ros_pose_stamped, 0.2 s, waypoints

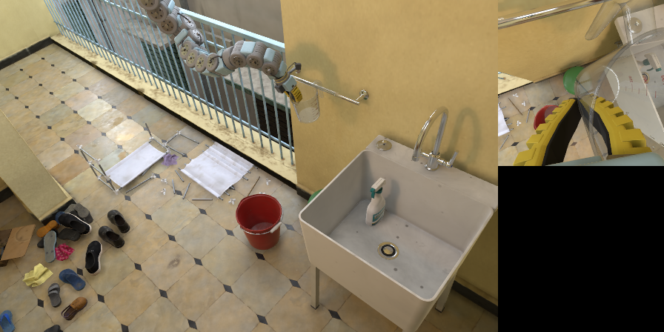R 748 182 1076, 28 31 -91, 96 -13 25, 1. Base. Camera 1704 -855 2145, -57 41 -71, 70 70 -15
pose: {position: {x: 0.7475, y: 0.1819, z: 1.0763}, orientation: {x: -0.720, y: -0.661, z: -0.212, w: 0.018}}
gripper: {position: 0.0011}
base: {forward: 0.0000, left: 0.0000, turn_left: 0.000}

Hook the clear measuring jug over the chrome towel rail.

pose: {position: {x: 0.7470, y: 0.1976, z: 1.0919}, orientation: {x: -0.707, y: -0.681, z: -0.191, w: 0.012}}
gripper: {position: 0.0000}
base: {forward: -0.0006, left: 0.0001, turn_left: 0.000}
